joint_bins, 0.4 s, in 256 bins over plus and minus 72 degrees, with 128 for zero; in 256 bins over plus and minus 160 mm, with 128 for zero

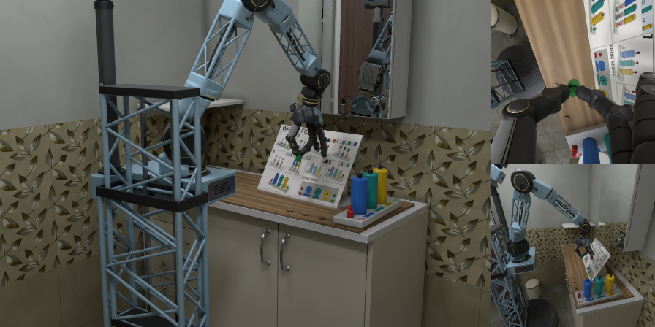R joints 49 20 34 117 0 50 10, 579 -130 1087, 0 21 -98, 90 -43 -9, 7, tips 0 -16 175, 30 104 173, 0 14 178, -30 94 177. Torso joints 545. Base. Camera -1356 -1179 1493, 81 54 -20, 56 -83 0

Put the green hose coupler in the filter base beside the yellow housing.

140 130 125 120 130 132 129 0 128 128 128 128 128 128 128 128 128 128 128 128 127 128 128 128
